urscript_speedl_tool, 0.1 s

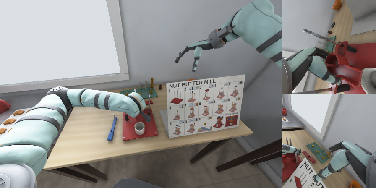R 189 190 400, -36 92 -16, -47 -3 88, 81, tips 13 -10 103, 18 89 104, 3 90 105. L -37 422 345, -25 95 17, -36 7 -93, 70, tips 11 4 104, 20 -80 105, 4 -78 105. Base. Head 14 35. Camera 1373, -2 67 74, 100 3 0

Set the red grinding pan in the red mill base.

speedl(in_tool([0.000, 0.000, 0.000, 0.00, 0.00, 0.00]), a=5) # right
rq_move(0) # right
set_thumb([0.000, 0.000, 0.000]) # right
set_index([0.000, 0.000, 0.000]) # right
set_middle([0.000, 0.000, 0.000]) # right
speedl(in_tool([0.000, 0.000, 0.000, 0.00, 0.00, 0.00]), a=5) # left
rq_move(24) # left
set_thumb([-0.001, 0.022, -0.002]) # left
set_index([0.000, -0.021, -0.002]) # left
set_middle([-0.003, -0.021, 0.001]) # left
set_base([0.000, 0.000, 0.00])
set_head([0.00, 0.00])
